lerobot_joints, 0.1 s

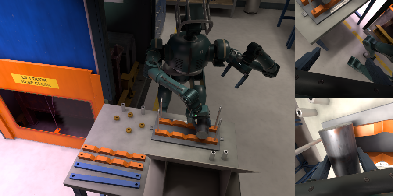R joints 104 6 -102 50 123 -73 51, 598 32 809, 6 40 -91, -17 -90 -41, 61. L joints 66 66 -21 129 114 -100 3, 331 214 904, 23 -47 -85, -90 -44 0, 110. Torso joints 141. Base. Camera 1403 -224 1725, -74 -3 -67, -3 100 -1
{"right_j1.pos": 104.2, "right_j2.pos": 6.0, "right_j3.pos": -101.8, "right_j4.pos": 50.4, "right_j5.pos": 122.6, "right_j6.pos": -72.6, "right_j7.pos": 51.2, "right_grip.pos": 55, "left_j1.pos": 65.7, "left_j2.pos": 65.5, "left_j3.pos": -21.1, "left_j4.pos": 129.5, "left_j5.pos": 113.5, "left_j6.pos": -99.6, "left_j7.pos": 2.9, "left_grip.pos": 100, "t1.pos": 140.8, "forward.pos": 0.0, "left.pos": 0.0, "turn_left.pos": 0.0}

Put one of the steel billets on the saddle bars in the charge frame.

{"right_j1.pos": 105.4, "right_j2.pos": 7.1, "right_j3.pos": -102.1, "right_j4.pos": 52.6, "right_j5.pos": 123.4, "right_j6.pos": -71.8, "right_j7.pos": 52.0, "right_grip.pos": 46, "left_j1.pos": 66.5, "left_j2.pos": 65.4, "left_j3.pos": -21.0, "left_j4.pos": 129.4, "left_j5.pos": 114.0, "left_j6.pos": -100.0, "left_j7.pos": 3.4, "left_grip.pos": 100, "t1.pos": 138.4, "forward.pos": -0.1, "left.pos": -0.2, "turn_left.pos": 0.0}
